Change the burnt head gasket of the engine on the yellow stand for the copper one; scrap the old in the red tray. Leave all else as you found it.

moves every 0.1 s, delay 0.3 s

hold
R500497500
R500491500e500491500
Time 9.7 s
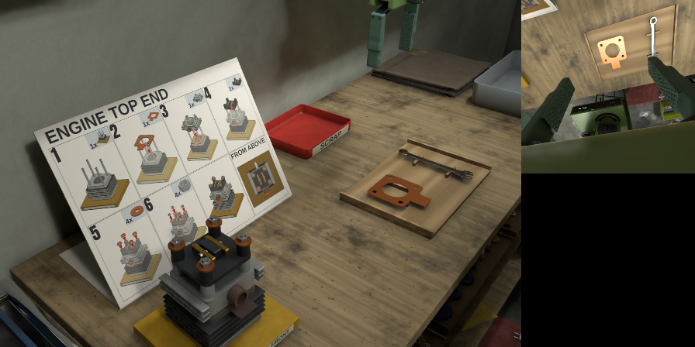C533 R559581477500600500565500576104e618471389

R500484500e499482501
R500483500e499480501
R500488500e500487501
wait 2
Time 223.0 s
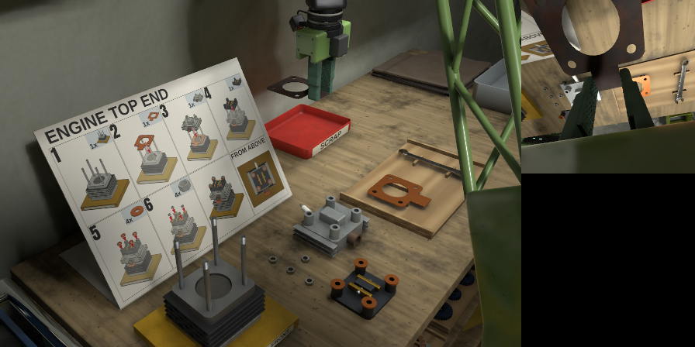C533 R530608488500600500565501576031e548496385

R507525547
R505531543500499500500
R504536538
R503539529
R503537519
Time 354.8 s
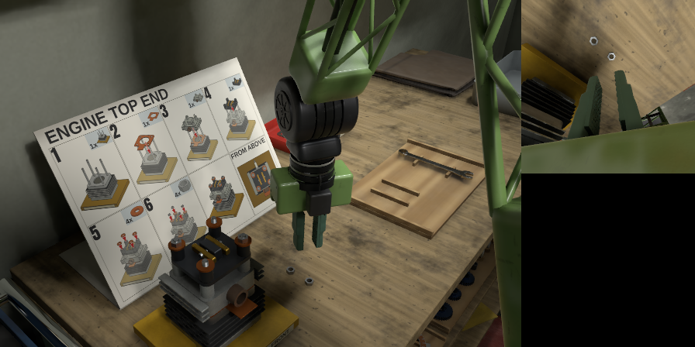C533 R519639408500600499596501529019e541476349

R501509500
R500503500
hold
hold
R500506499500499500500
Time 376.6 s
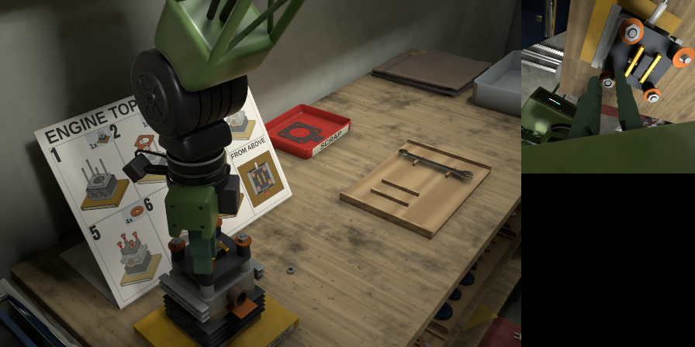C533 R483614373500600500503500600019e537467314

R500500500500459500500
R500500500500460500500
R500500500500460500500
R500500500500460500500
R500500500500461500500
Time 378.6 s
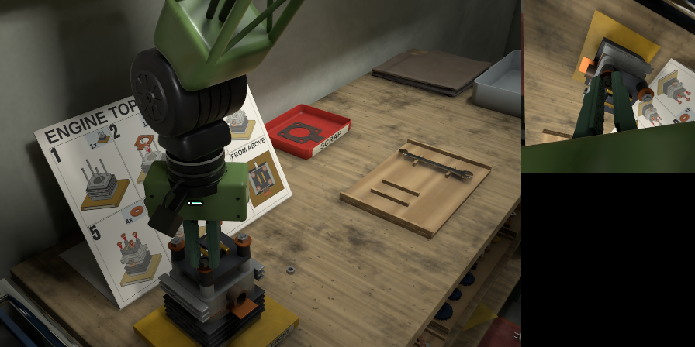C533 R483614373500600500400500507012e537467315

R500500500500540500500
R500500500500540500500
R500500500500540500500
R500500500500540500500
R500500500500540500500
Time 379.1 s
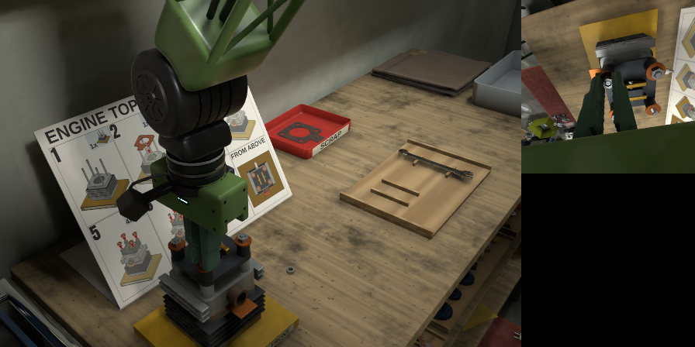C533 R483614373500600500428500570012e537467315

R501500500500540500500
R501500500500541500500
R500500500500541499500
R500500500500540499500
R500500500500540500500
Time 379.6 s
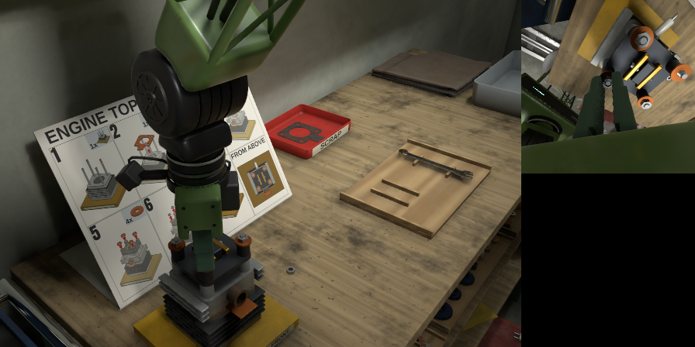C533 R483614373500600500497500600012e537467314

R500500500500540500500
R500500500500540500500
R500500500500540500500
R500500500500541500500
R500500500500541500500
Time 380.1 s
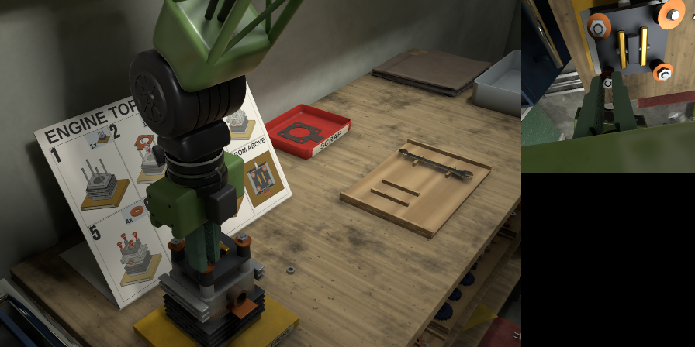C533 R483614373500600500567500574012e537467315

R500500500500540500500
R500500500500540500500
R500500500500540500500
R500500500500540500500
R500500500500540500500
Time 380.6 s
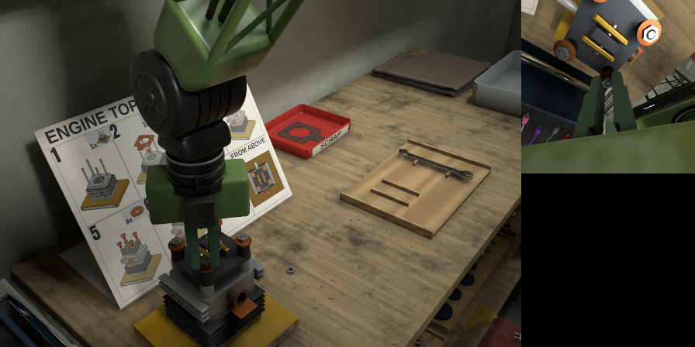C533 R483614373500600500600500507012e537467315

R500500500500540500500
R500500500500540500500
R500500500500541500500
R500500500500541500500
R500500500500540500500
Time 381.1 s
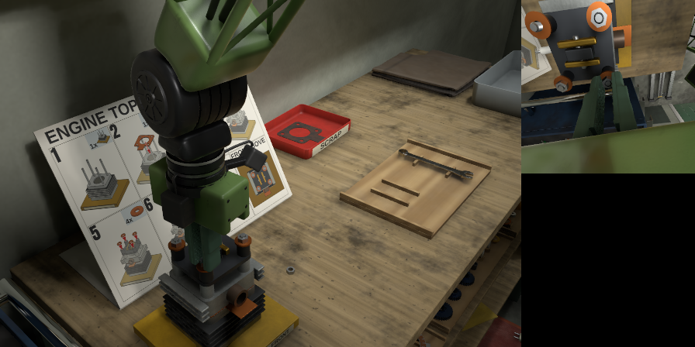C533 R483614373500600500577500436012e537467315

R500500500500540500500
R500500500500540500500
R500500500500540500500
R500500500500540500500
R500500500500537500500
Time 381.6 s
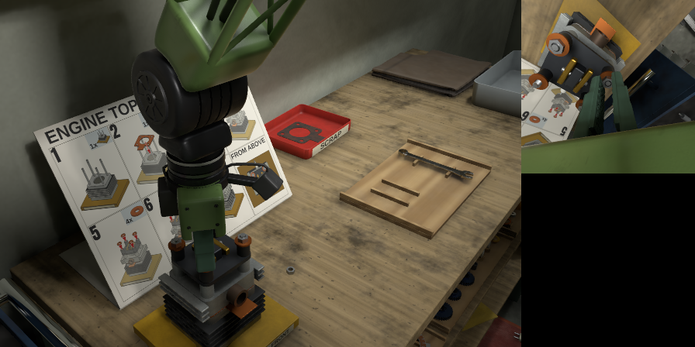C533 R483614373500600500517500402012e537467315

R500500500500531500500
R500500500500518500500
hold
hold
R500500500500500500510
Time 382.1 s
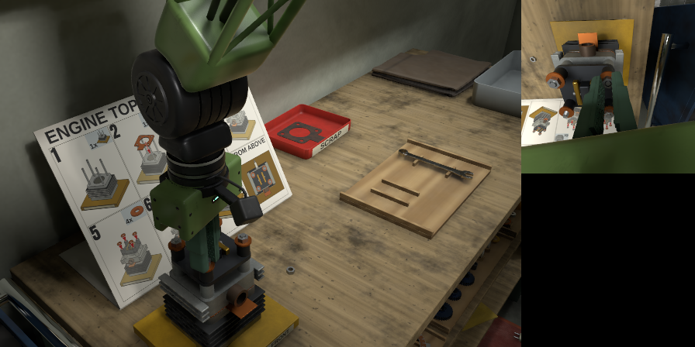C533 R483614373500600500447500415012e537467315

R500500500500500500507
hold
R500500500500489500500
R500500500500473500500
R500500500500463500500
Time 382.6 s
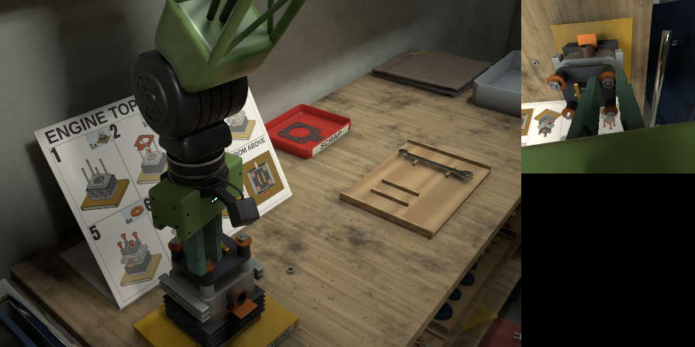C533 R483614373500600500445500416019e537467315

R500500500500460500500
R500500500500460500500
R500500500500460500500
R500500500500459500500
R500500500500459500500
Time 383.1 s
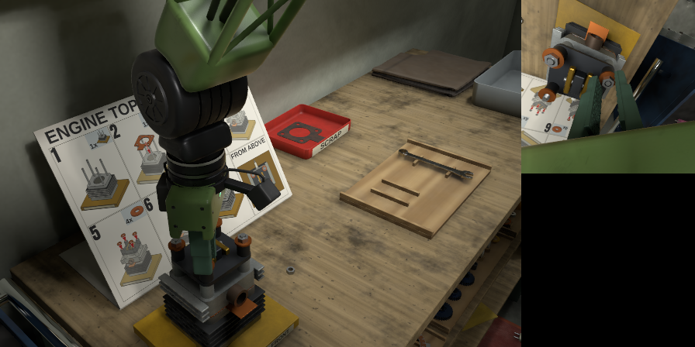C533 R483614373500600500500500400019e537467315

R500500500500460500500
R500500500500460500500
R500500500500460500500
R500500500500460500500
R500500500500460500500
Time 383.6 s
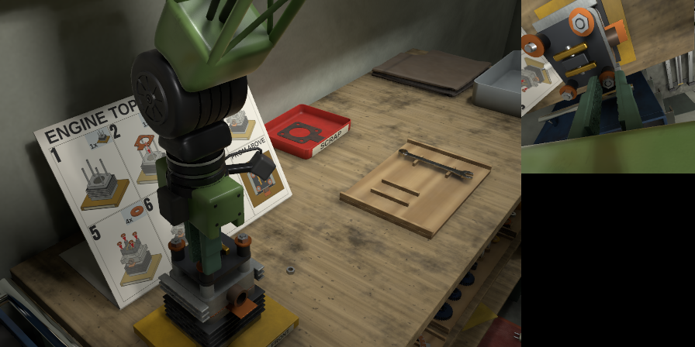C533 R483614373500600500569500428019e537467315

R500500500500460500500
R500500500500460500500
R500500500500459500500
R500500500500459500500
R500500500500460500500
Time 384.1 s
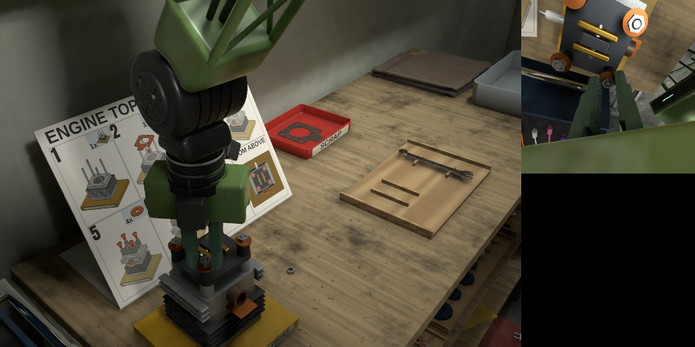C533 R483614373500600500600500496019e537467315

R500500500500460500500
R500500500500460500500
R500500500500460500500
R501500500500460500500
R501500500500460500500
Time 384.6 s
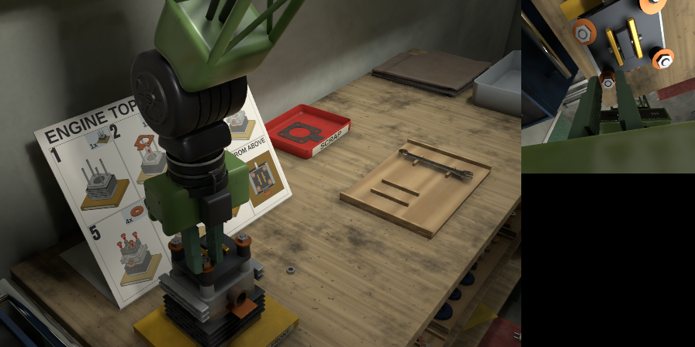C533 R483614373500600500574500567019e537467315

R500500500500460500500
R499500500500460500500
R500500500500459500500
R500500500500459500500
R500500500500460500500
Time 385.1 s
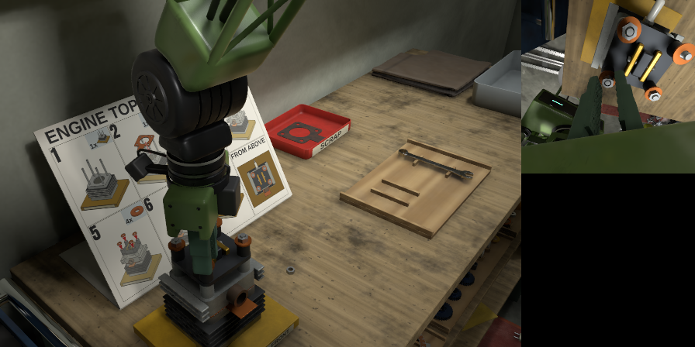C533 R483614373500600500515500599019e537467315

R500500500500460500500
R500500500500460500500
R500500500500460500500
R500500500500460500500
R500500500500461500500
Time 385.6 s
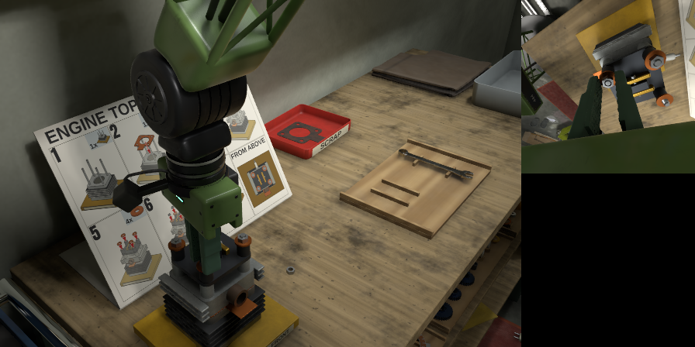C533 R483614373500600500436500577019e537467315

R500500500500463500500
R500500500500469500500
R500500500500483500500
R500500500
hold
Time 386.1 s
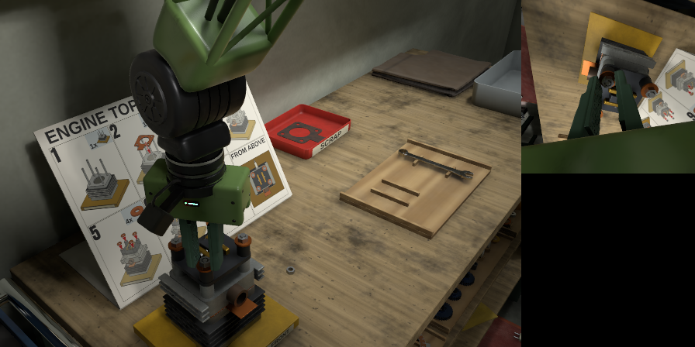C533 R483614373500600500401500514019e537467315

R500500500500501500481
R500500500
hold
hold
hold
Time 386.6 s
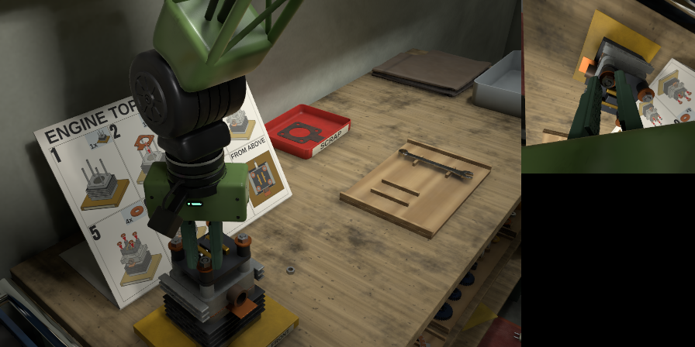C533 R483614373500600500400500506016e537467315

hold
R500500500500505500500
R500500500500520500500
R500500500500534500500
R500500500500539500500
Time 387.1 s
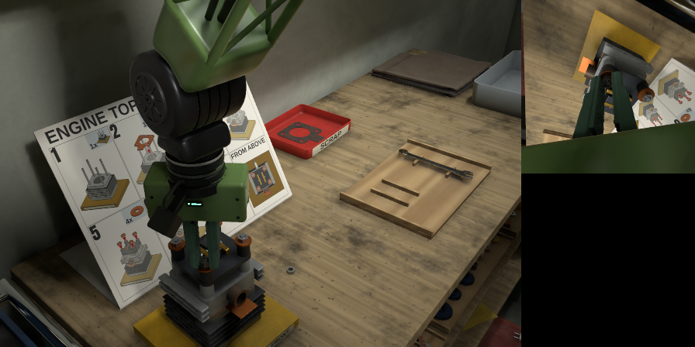C533 R483614373500600500400500507012e537467315

R500500500500540500500
R500500500500540500500
R500500500500540500500
R500500500501541500500
R500500500501541500500
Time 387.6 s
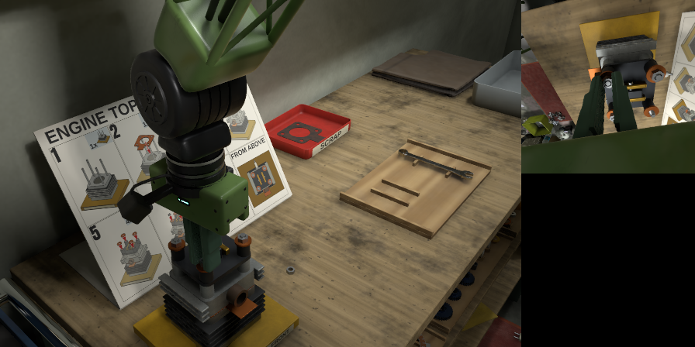C533 R483614373500600500425500566012e537467315

R500500500500540500500
R500500500500540500500
R500500500500540500500
R500500500500540500500
R500500500500540500500
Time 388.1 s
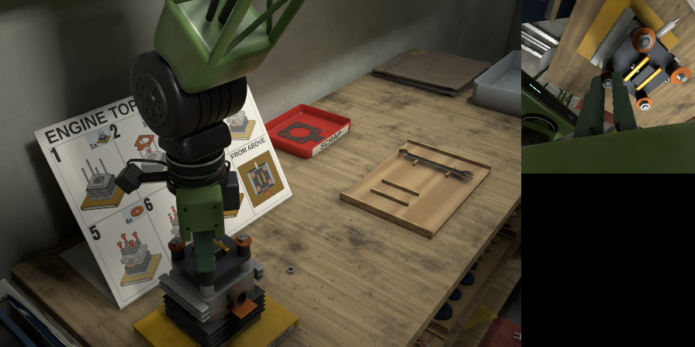C533 R483614373500600500492500600012e537467315

R500500500500540500500
R500500500500541500500
R500500500500541500500
R500500500500540500500
R500500500500540500500
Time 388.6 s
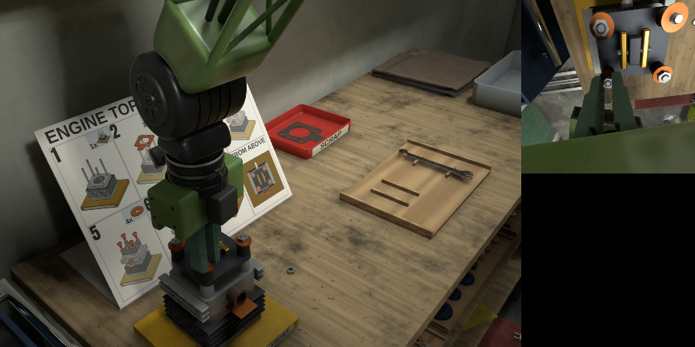C533 R483614373500600500563500577012e537467315

R500500500500540500500
R500500500500540500500
R500500500500540500500
R500500500500540500500
R500500500500541500500
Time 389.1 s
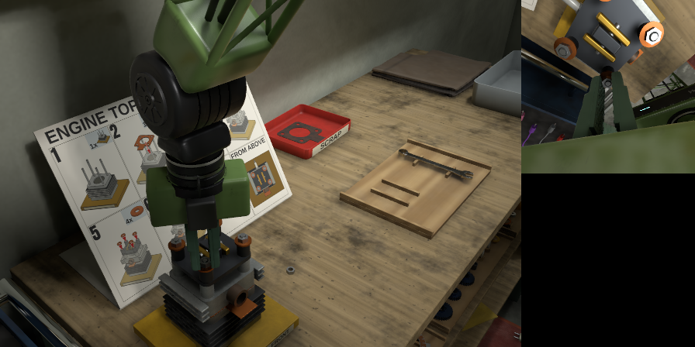C533 R483614373500600500599500511012e537467315

R500500500500541500500
R500500500500540500500
R501500500500540500500
R501500500500540500500
R501500500500540500500
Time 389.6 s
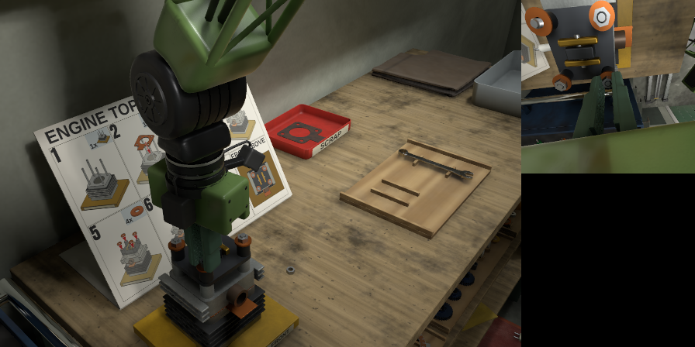C533 R483614373500600500579500439012e537467315

R501500500500540500500
R501500500500540500500
R501500500500540499500
R501500500500540499500
R501500500500538500500
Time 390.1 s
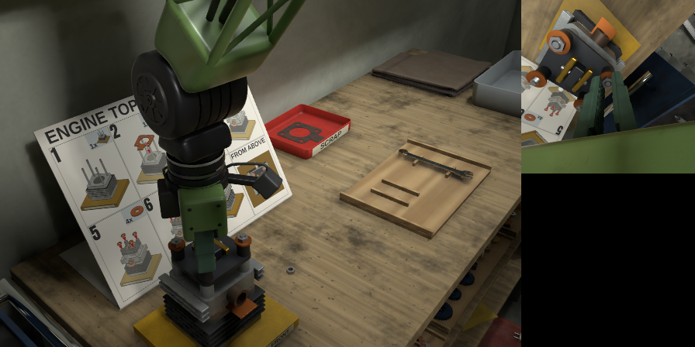C533 R483614373500600500515500401012e537467315

R501500500500535500500
R501500500500522499500
R501500500500508499500
hold
hold
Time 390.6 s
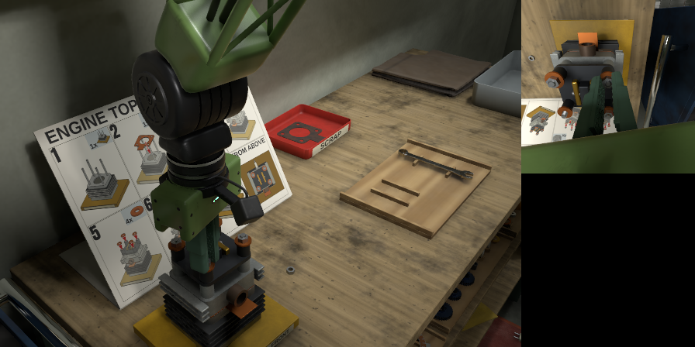C533 R483614373500600500448500415012e537467315

R500500500500500500500
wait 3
R500500500500500500510
R500500500500500500507
hold
hold
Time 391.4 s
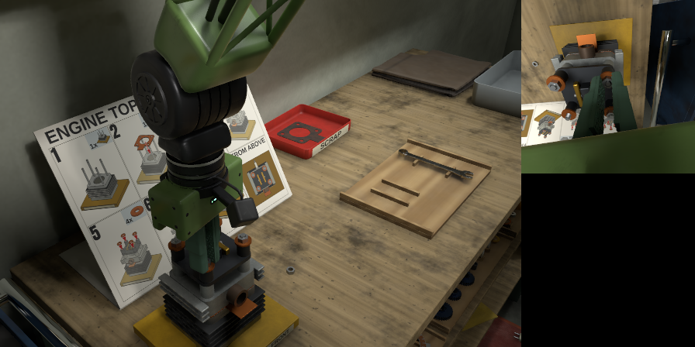C533 R483614373500600500445500417012e537467315

R500500500500496500500
R500500500500481500500
R500500500500466500500
R500500500500460500500
R501500500500460500500
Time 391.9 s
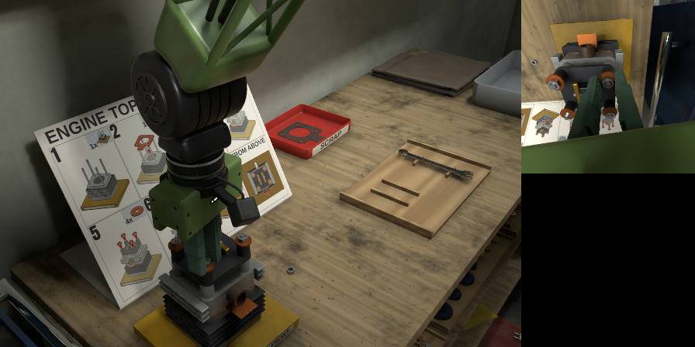C533 R483614373500600500450500413019e537467315

R500500500500460500500
R500500500500460500500
R500500500500460500500
R500500500500460500500
R500500500500459500500
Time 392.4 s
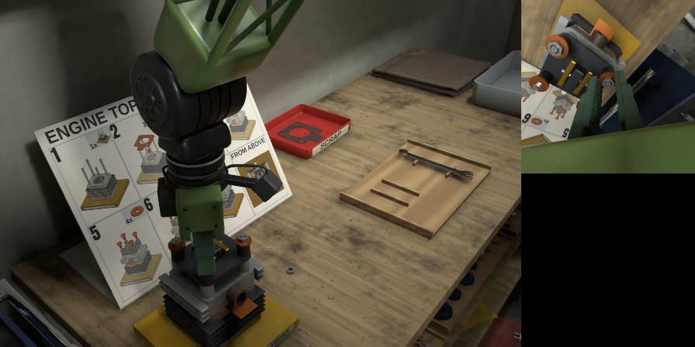C533 R483614373500600500523500403019e537467315

R500500500500459500500
R500499500500460500500
R500500500500460500500
R500500500500460500500
R500500500500460500500
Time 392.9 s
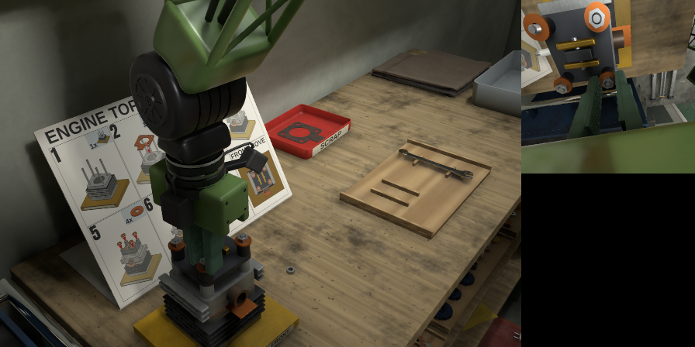C533 R483614373500600500584500446019e537467315

R500500500500460500500
R500500500499460500500
R500500500499460500500
R500500500500460500500
R500500500500459500500
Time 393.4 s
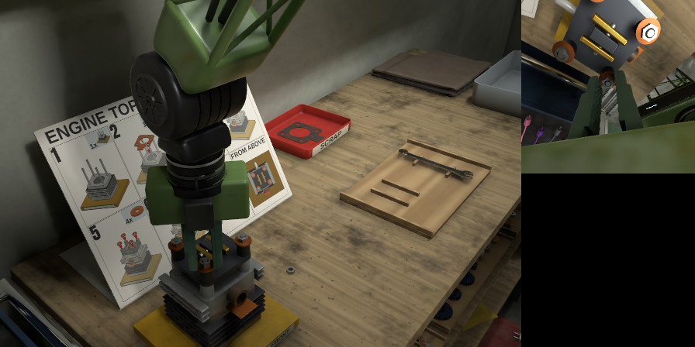C533 R483614373500600500598500519019e537467315

R500500500500459500500
R500500500500460500500
R500500500500460500500
R500500500500460500500
R500500500500460500500
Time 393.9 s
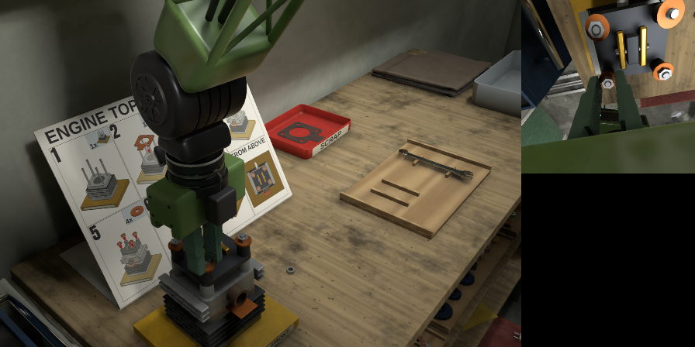C533 R483614373500600500557500582019e537467315

R500500500500460500500
R500500500500460500500
R500500500500460500500
R500500500500459500500
R500500500500459500500
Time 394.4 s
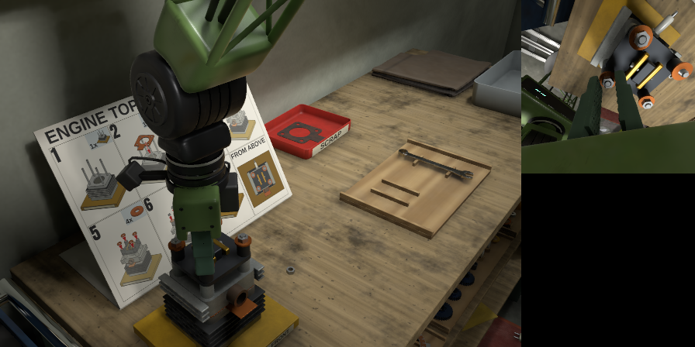C533 R483614373500600500484500599019e537467315

R500500500500460500500
R500500500500460500500
R500500500500460500500
R500500500500462500500
R500500500500465500500
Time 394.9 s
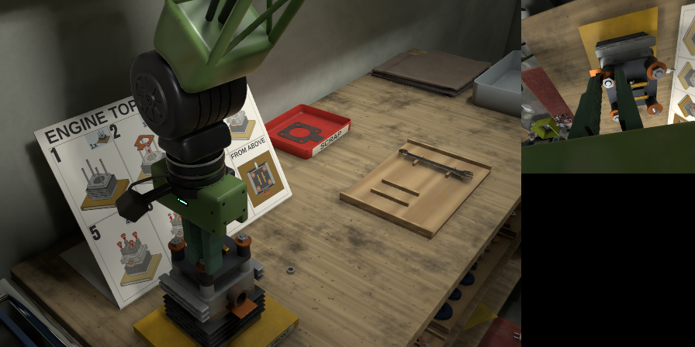C533 R483614373500600500420500560019e537467315

R500500500500476500500
hold
hold
R500501500500500500481
R500500500
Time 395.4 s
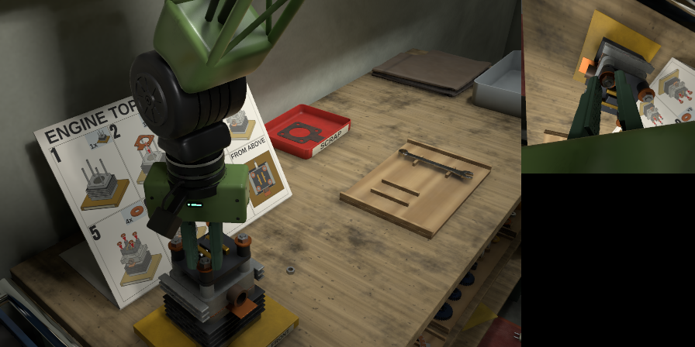C533 R483614373500600500400500506019e537467315

hold
hold
R500500500500501500500
R500500500500512500500
R500500500500529500500
